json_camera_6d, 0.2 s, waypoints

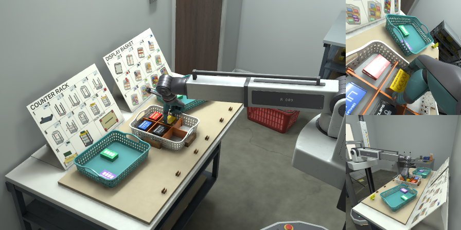R -13 17 1884, -11 90 42, 47 -32 82, 35, tips 16 9 122, 15 85 123, 7 33 70, -8 28 65, -17 31 57. Base. Camera 1139, 1 -83 -56
{"arm": {"position": [-0.013, 0.017, 1.884], "rotation": [-0.873, -0.286, 0.394, 0.475, -0.322, 0.819], "gripper": 0.035, "thumb": [0.016, 0.009, 0.122], "index": [0.015, 0.085, 0.123], "middle": [0.007, 0.033, 0.070], "ring": [-0.008, 0.028, 0.065], "little": [-0.017, 0.031, 0.057]}, "base": [0.000, 0.000, 0.000]}

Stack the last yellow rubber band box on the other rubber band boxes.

{"arm": {"position": [-0.013, 0.017, 1.883], "rotation": [-0.873, -0.286, 0.394, 0.475, -0.323, 0.818], "gripper": 0.039, "thumb": [0.016, 0.005, 0.122], "index": [0.015, 0.085, 0.123], "middle": [0.007, 0.033, 0.070], "ring": [-0.008, 0.029, 0.064], "little": [-0.016, 0.031, 0.057]}, "base": [0.000, 0.000, 0.000]}
